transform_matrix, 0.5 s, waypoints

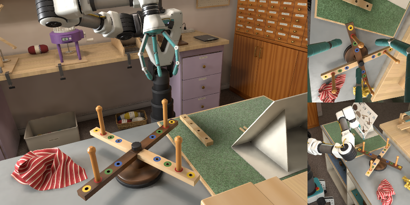R 504 -189 286, 34 1 -94, 92 -22 33, 85, tips 0 -49 199, 42 24 199, -42 24 200. Base. Camera 1261 -475 588, -85 28 -46, 34 94 -6
matrix: 0.206 0.917 0.341 0.504 0.975 -0.221 0.006 -0.189 0.081 0.331 -0.940 0.286; gripper: 0.085; thumb: 0.000 -0.049 0.199; index: 0.042 0.024 0.199; middle: -0.042 0.024 0.200
base: 0.000 0.000 0.000

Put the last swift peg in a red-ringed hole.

matrix: 0.239 0.905 0.353 0.498 0.966 -0.258 0.008 -0.188 0.098 0.339 -0.936 0.301; gripper: 0.087; thumb: 0.000 -0.050 0.199; index: 0.043 0.025 0.200; middle: -0.043 0.025 0.200
